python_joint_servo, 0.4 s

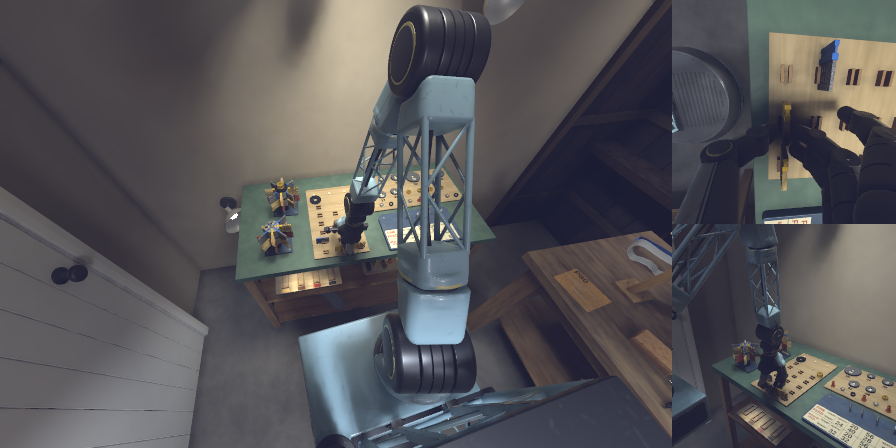R joints 14 38 12 134 -3 4 3, 540 2 51, 10 11 -99, 99 -11 9, 17, tips 0 -19 176, 30 79 178, 0 21 178, -30 19 178. Torso joints 559. Camera 13 184 904, 60 -16 -79, -26 -96 0
arm.servo_j([0.253, 0.657, 0.209, 2.333, -0.047, 0.070, 0.056])
arm.gripper.move(0.017)
arm.move_thumb(0.000, -0.019, 0.176)
arm.move_index(0.030, 0.079, 0.178)
arm.move_middle(0.000, 0.021, 0.178)
arm.move_ring(-0.030, 0.019, 0.178)
torso.move(0.559)

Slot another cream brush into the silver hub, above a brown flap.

arm.gripper.move(0.000)
arm.move_thumb(0.000, -0.012, 0.176)
arm.move_index(0.030, 0.078, 0.178)
arm.move_middle(0.000, 0.008, 0.177)
